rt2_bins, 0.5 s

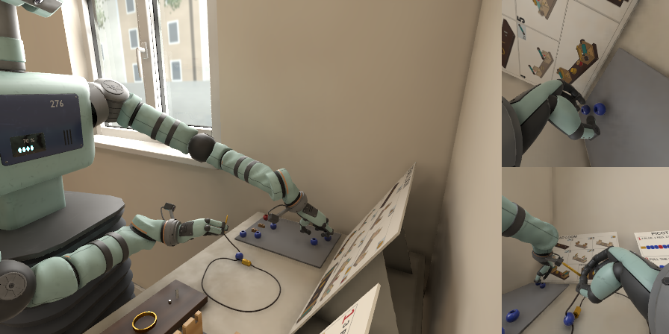R 441 134 896, 70 58 -41, 70 -46 54, 0, tips 14 34 90, 16 44 92, 5 38 53. L 664 285 832, 7 42 -90, -99 15 0, 16, tips 14 -19 91, 14 -60 92, 5 -37 62. Base. Camera 658 -462 1242, -24 93 -27, 97 24 0

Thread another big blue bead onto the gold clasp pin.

0 128 128 128 128 128 128 255 128 128 128 128 128 128 128 128 128 127 127 110 128 128 128 210 128 128 128 128 129 128 128 128 128 128 128 128
